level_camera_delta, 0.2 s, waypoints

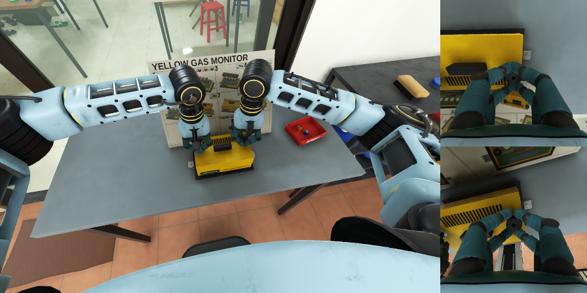R 81 448 332, 0 100 0, 100 0 -3, 2, tips 19 -10 130, 19 9 130, -19 7 130, -19 -9 130. L -72 444 301, 0 100 0, -99 -1 -16, 0, tips 20 1 130, 19 -6 131, -19 -2 129, -19 5 131. Base. Head -11 56. Camera 550, 0 83 56, 100 0 0

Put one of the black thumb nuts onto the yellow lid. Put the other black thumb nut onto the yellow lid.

R500500500500476500516t500492501i500508501m500512502r500492501 L500503500500523500500t499492496i500516492m500512494r500484491 B500500500
